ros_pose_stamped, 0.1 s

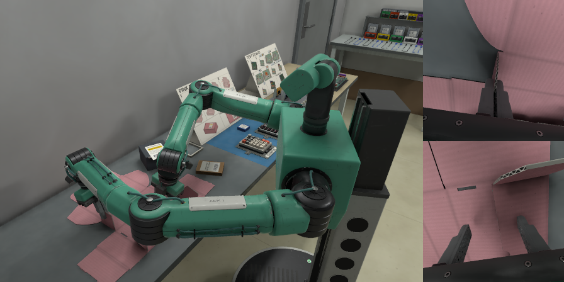R 533 69 36, 18 -8 -98, -90 39 -20, 69. L 714 180 56, -25 10 -96, -40 -91 1, 2. Base. Camera 215 869 812, 15 -84 -52, -98 -18 0
right_pose: {position: {x: 0.5329, y: 0.0691, z: 0.0356}, orientation: {x: -0.547, y: 0.831, z: -0.083, w: 0.053}}
right_gripper: {position: 0.0693}
left_pose: {position: {x: 0.7141, y: 0.1803, z: 0.0562}, orientation: {x: -0.970, y: 0.205, z: 0.132, w: 0.024}}
left_gripper: {position: 0.0019}
base: {forward: 0.0000, left: 0.0000, turn_left: 0.000}

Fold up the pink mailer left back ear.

right_pose: {position: {x: 0.5316, y: 0.0691, z: 0.0187}, orientation: {x: -0.546, y: 0.831, z: -0.090, w: 0.054}}
right_gripper: {position: 0.0700}
left_pose: {position: {x: 0.7100, y: 0.1836, z: 0.0592}, orientation: {x: -0.970, y: 0.209, z: 0.119, w: 0.026}}
left_gripper: {position: 0.0044}
base: {forward: 0.0000, left: 0.0001, turn_left: 0.000}
